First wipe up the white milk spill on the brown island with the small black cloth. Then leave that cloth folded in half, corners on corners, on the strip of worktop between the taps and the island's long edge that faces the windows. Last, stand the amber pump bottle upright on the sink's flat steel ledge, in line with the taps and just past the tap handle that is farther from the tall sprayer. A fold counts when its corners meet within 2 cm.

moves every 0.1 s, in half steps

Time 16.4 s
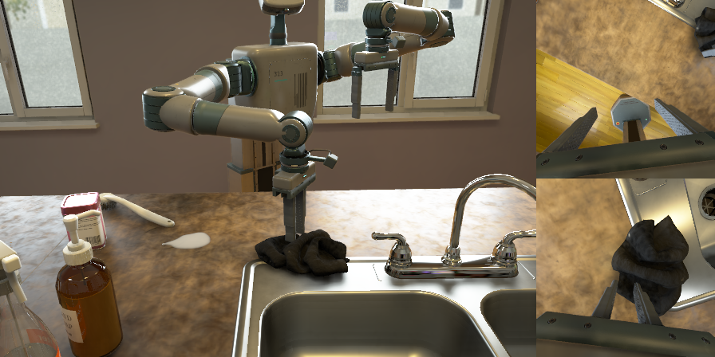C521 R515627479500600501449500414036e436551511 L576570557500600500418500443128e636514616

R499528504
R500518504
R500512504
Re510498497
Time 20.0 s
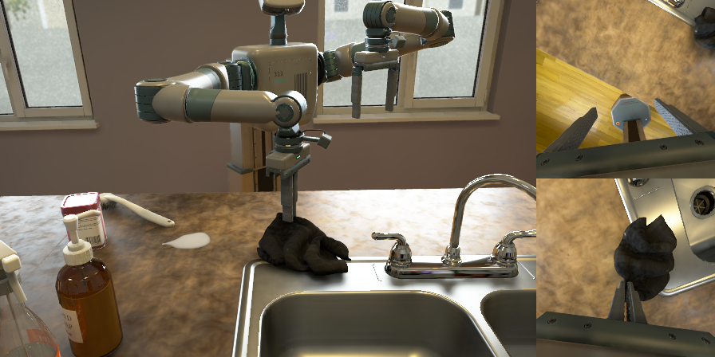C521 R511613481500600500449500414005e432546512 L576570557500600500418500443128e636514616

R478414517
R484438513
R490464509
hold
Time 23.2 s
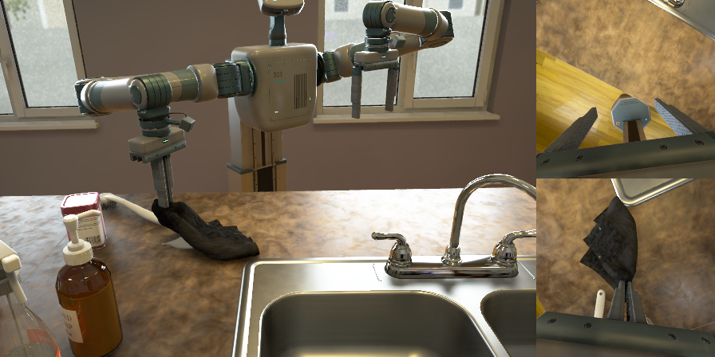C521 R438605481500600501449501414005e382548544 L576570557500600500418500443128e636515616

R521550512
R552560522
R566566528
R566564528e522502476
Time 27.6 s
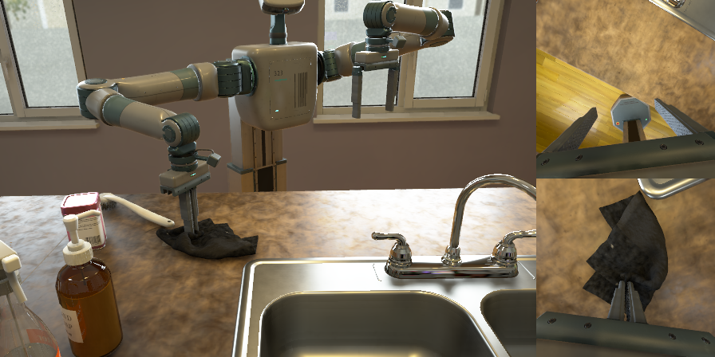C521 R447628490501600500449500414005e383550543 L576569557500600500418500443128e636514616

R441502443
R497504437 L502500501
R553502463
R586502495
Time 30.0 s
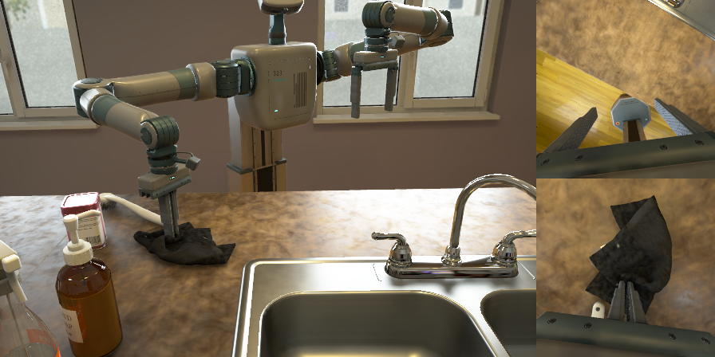C521 R440628488499600499448499414005e379550548 L575569557500600500418500443128e636514616

R620506534
R618506505e565500431 Le497502497
R575506473
R519504451
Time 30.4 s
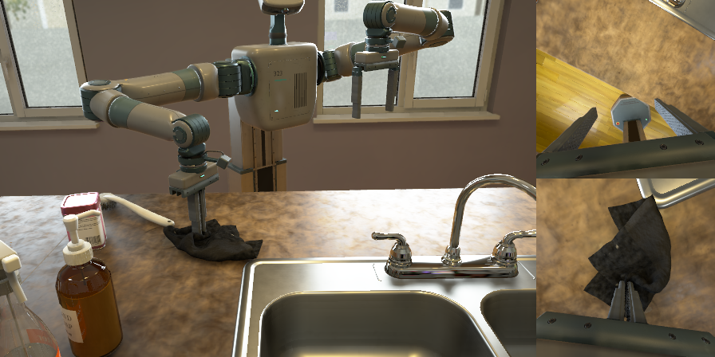C521 R455628488499600501449500414005e387551539 L576570557500600500418500443128e636514616

R457506445
R409506452
R380506466
R375506484
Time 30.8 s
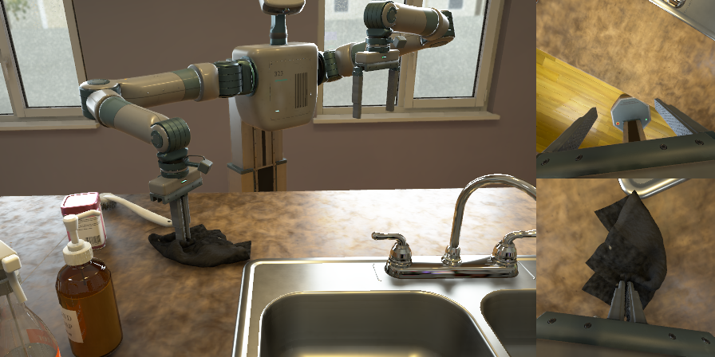C521 R444628481501600500449501414005e385550541 L576570557500600500418500443128e636514616

R417506511
R472506534
R537506549
R584506554
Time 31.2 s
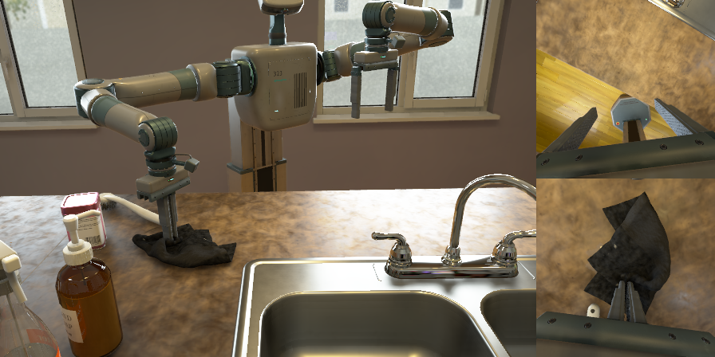C521 R439628484500600499448499414005e380551546 L575569557500600500418500443128e636514616

R613506557
R624506557
R623506560
R618504565e551496451 Le499504497
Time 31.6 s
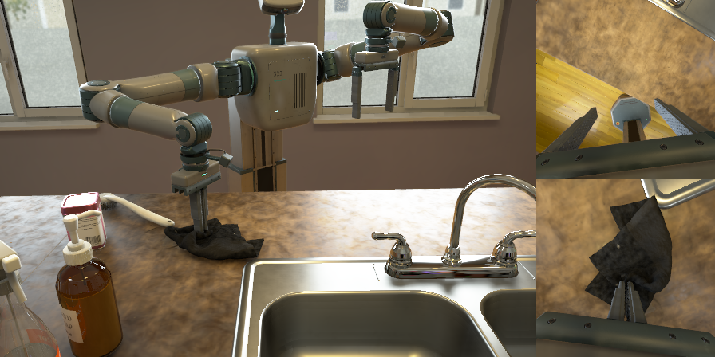C521 R458628492499600499448499414005e386551539 L576570557500600500418500443128e636514616

R614504566
R610502564
R609502557
R606500552
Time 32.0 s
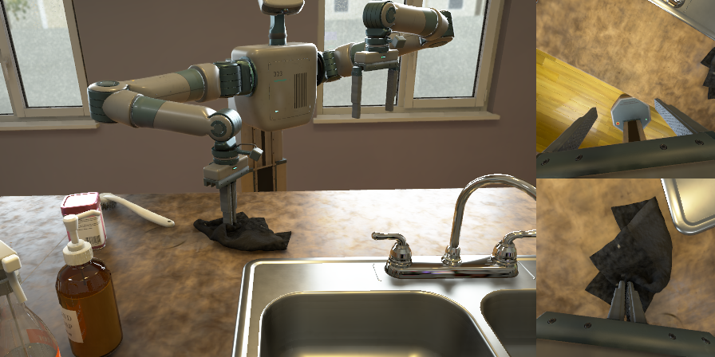C521 R475628501499600499449499414005e395550532 L576570557500600500418500443128e636515616

R593500542
R573500533
R547500522
hold
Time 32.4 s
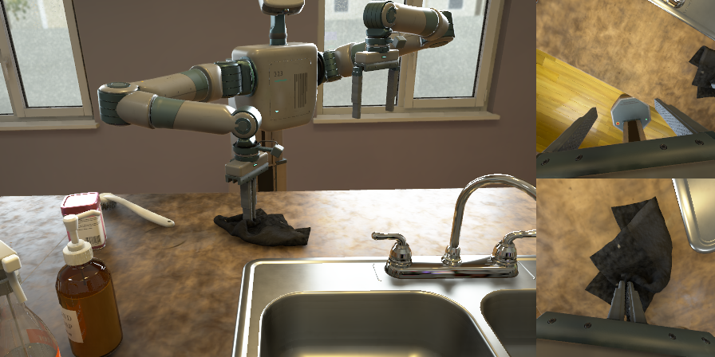C521 R486628506499600500449499414005e404550525 L576570557500600500418500443128e636514616

hold
hold
hold
hold
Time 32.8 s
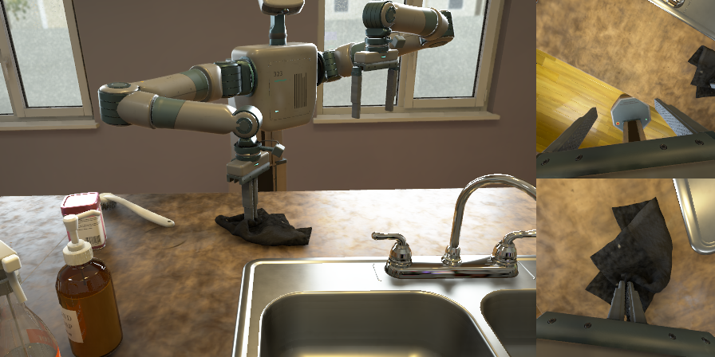C521 R487628506500600500449500414005e405550525 L576570557500600500418500443128e636514616

R512502507 L503504497500496500460
R524502509 L507508488499492502460
R545500515e540496475 L511518472501484503460
R565500521e560496467 L515528456501476503460
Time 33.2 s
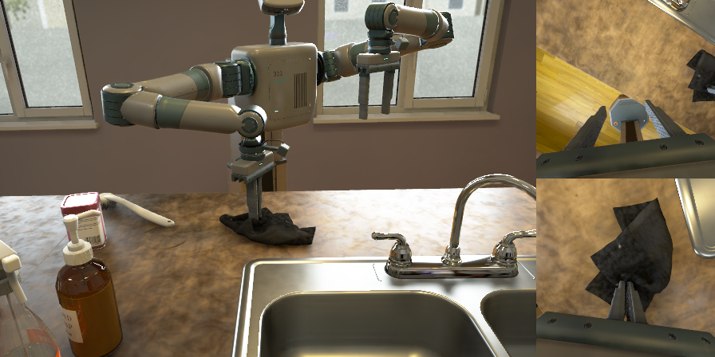C521 R491628507500600500449500414005e407550523 L577571554499600501421500438070e635515615

R588500528e580496458 L519538441502470505460
R604502531e595500453 L523546430502464505478
R614502533e608500454 L526548422502460505500
R617502535 L525550419502458505500
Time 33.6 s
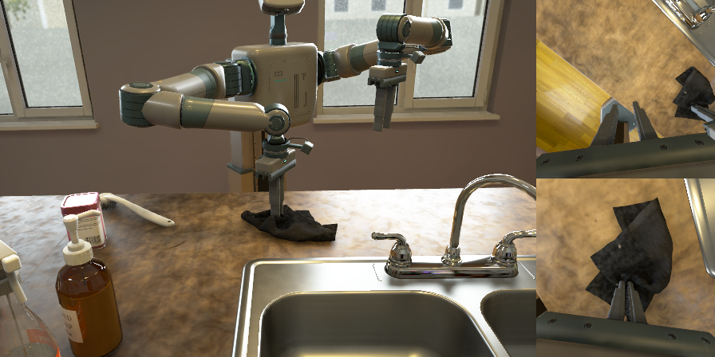C521 R506628511499600500449500414005e421549516 L580579542496600502435499424033e633520610

R619500537 L525550419502458505500
R617500537 L524550421502458505500
R611500534 L524546426500462504500
R597500531 L521540435500466504500
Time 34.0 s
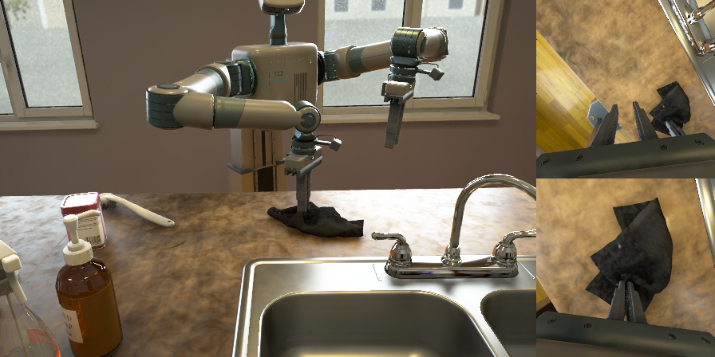C521 R524628516499600500449500414005e439550511 L584587529492600503454499411033e628526604

R576502525 L517530451500474504500
R555502519 L510520468499482502500
R532502512 L505510482
R516500508
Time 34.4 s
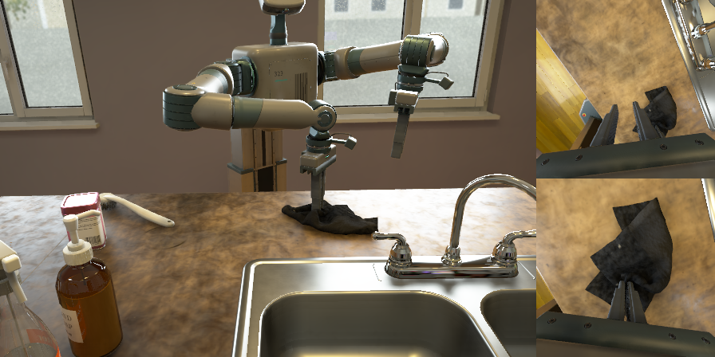C521 R533628518499600500449500414005e449550509 L585590523491600503463499407033e624529600

hold
hold
hold
hold
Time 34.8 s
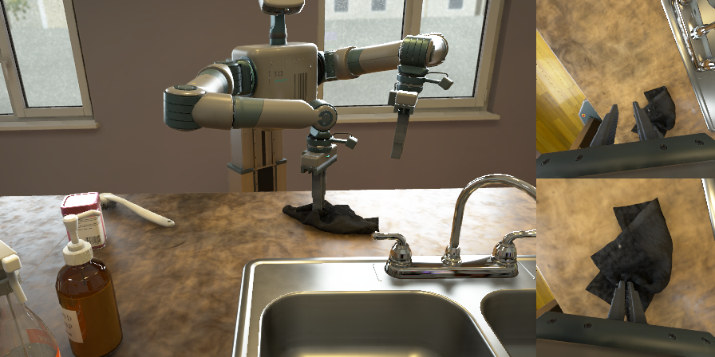C521 R533628518500600500449500414005e450550509 L585590523491600502463499407033e624529600

hold
L502496505
L502496507
hold
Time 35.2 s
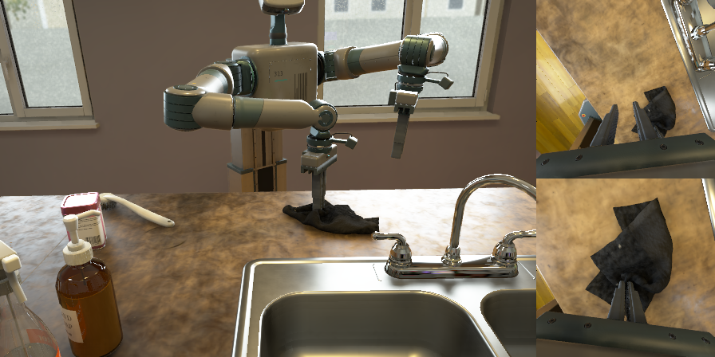C521 R533628518500600500449500414005e450550509 L585590523491600502463499407033e625529600

hold
hold
hold
L503500499499498502500
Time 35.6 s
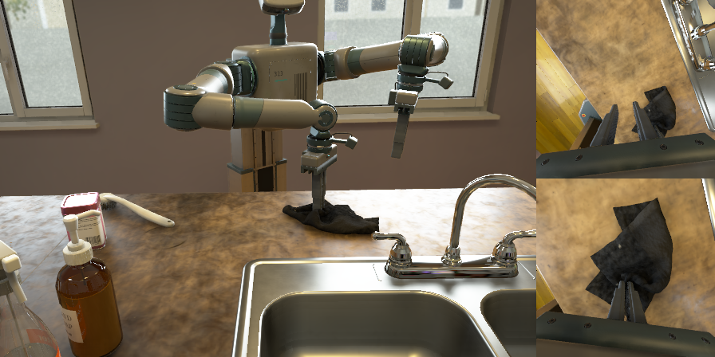C521 R533628518500600500449500414005e450550509 L585590523491600502463499407033e625529601

R501500503500500500512 L504504495499494502500
R501496503 L507508488501490503500
R499494502500500500518 L508514479501488503500
R499484502e501490498 L510520468501484503500
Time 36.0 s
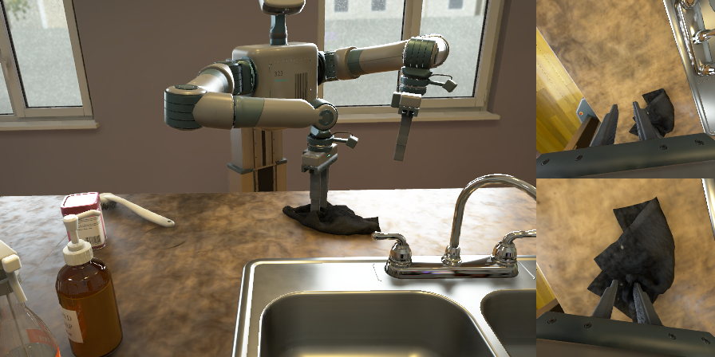C521 R533627519500600500449500414035e450550509 L587592521489599503468499405033e624530600

R499476502e499484502 L511524459501480503500
R500460504498502499500 L511528455501476503500
R501448509498504499500 L509532454501474503500
R502442518497510497500 L502536456501476503500
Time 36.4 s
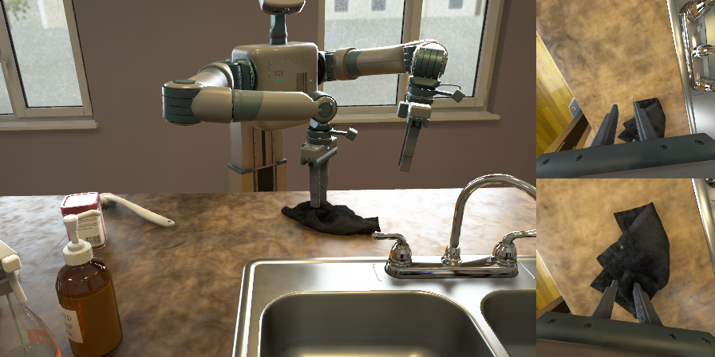C521 R533621519500600500447500415035e449547509 L588597513487599502480500402033e619534595

R504444529497518497500 L490538460501480503500
R504456545494530493500 L472540468
R506466556492538493500 L457540477
R507476565491544490500 L449540482
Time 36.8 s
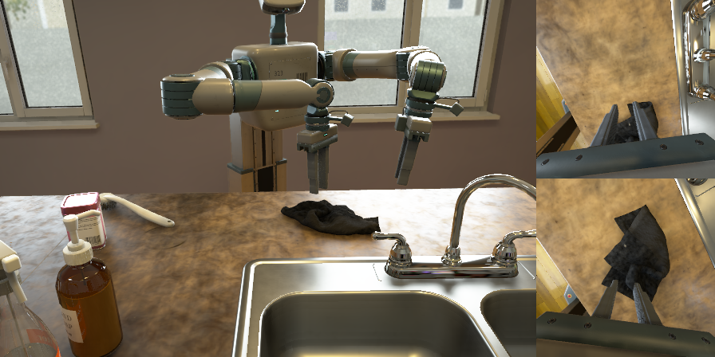C521 R534615525503600496434499425035e449543509 L584603507486599502487501401033e611538590

R507480569491546490500 L445540487498498499500
R507484565493544491500e528486500 L449538489
R505488558494540493500 L452534490
R504490545496530494500 L464524493
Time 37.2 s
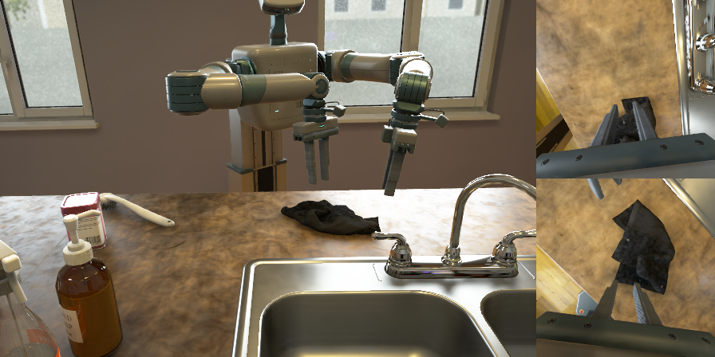C521 R535612535507599490418500442035e452541509 L575610505486599502488500401033e606542587

R502492533495522496500 L475518497
R503494520 L487508501
L492504503
R502498507500502500500
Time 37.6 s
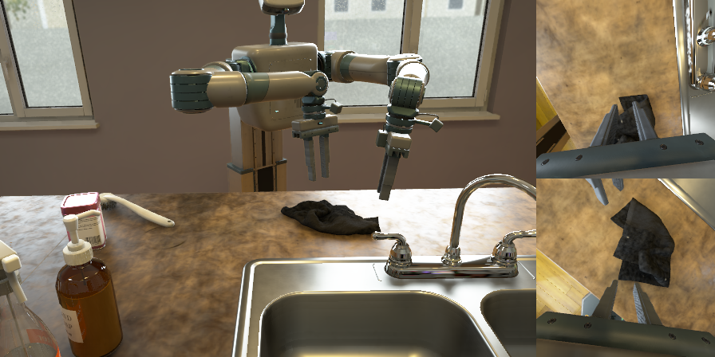C521 R535612538507599488414500448035e455540509 L573611504486599502488500401033e604543586

hold
hold
hold
hold
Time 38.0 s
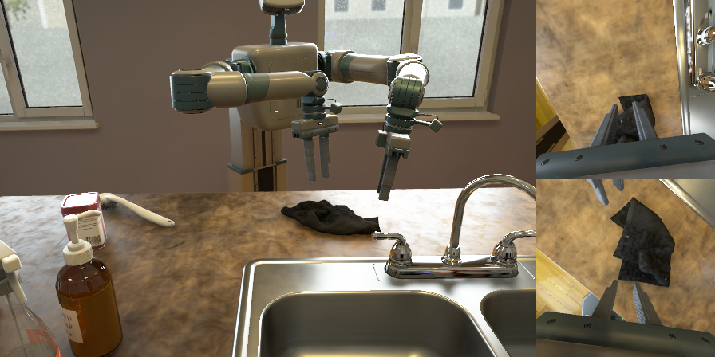C521 R535612538507599488414500449035e455540509 L573612504486599502488500401033e604543586

hold
L500496504
hold
hold
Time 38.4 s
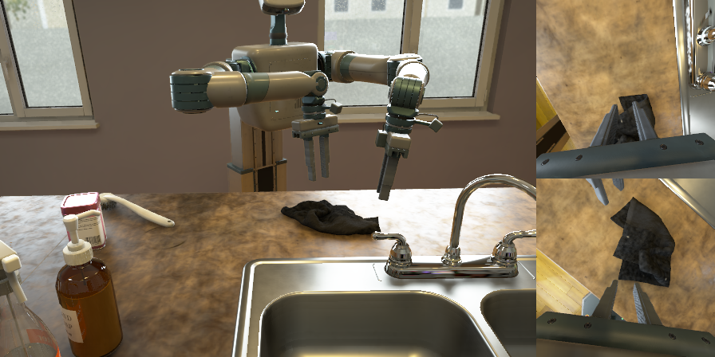C521 R535612538507599488414500449035e455540509 L573611504486599502488500401033e604543586

R501504503 L498504506
R504512500 L495512507500498500500
R506528496 L493528508501494498500
R509542493502498501500 L491542507499492497500
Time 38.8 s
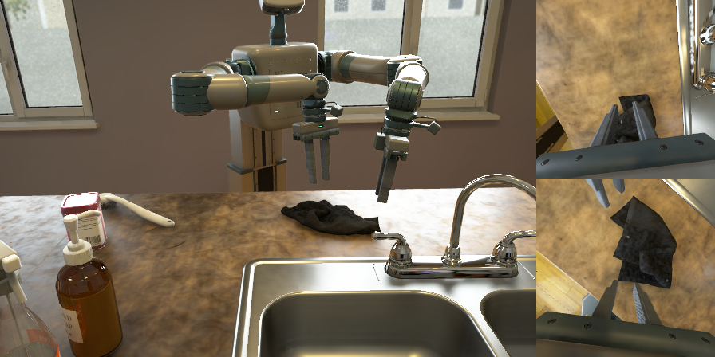C521 R536614537507599488414500448035e455541509 L572614505487599502490500401033e604544586

R510554491 L488554508499490497500
R510562491502498501500 L488560508499490497500
R507560492502498501500 L491560507500490500500
R506554496 L493554508500492500500
